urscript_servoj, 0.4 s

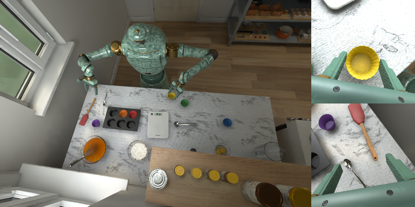R joints 84 71 -42 121 -158 132 12, 517 -392 1013, 47 -17 -86, -36 -93 -1, 91. L joints 111 89 -99 139 -111 58 -11, 442 262 897, 42 -44 -79, -72 -70 1, 66. Torso joints 199. Base. Camera 1008 290 2055, -38 -12 -92, -12 99 -8
servoj([1.4743, 1.2364, -0.7303, 2.1115, -2.7545, 2.3031, 0.2081]) # right
rq_move(44) # right
servoj([1.9375, 1.5617, -1.7363, 2.4217, -1.9314, 1.0201, -0.1922]) # left
rq_move(101) # left
set_torso([0.199])
set_base([0.000, 0.000, 0.0000])

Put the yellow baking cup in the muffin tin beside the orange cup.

servoj([1.9484, 1.5383, -1.7213, 2.4130, -1.9269, 1.0392, -0.1814]) # left
rq_move(127) # left
set_base([0.000, 0.000, -0.0001])
